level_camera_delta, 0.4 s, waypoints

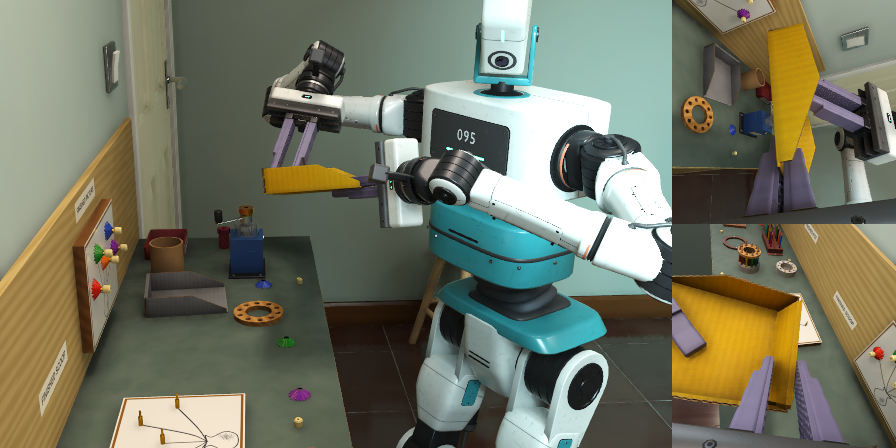R -81 351 1264, -24 64 -73, -97 -9 24, 23. L 16 362 1219, -59 30 75, -8 -95 31, 1. Base. Camera 657, 1 33 94, 100 -2 0

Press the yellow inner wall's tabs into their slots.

R497501500499499498477 L500500500500500500499 B500500500
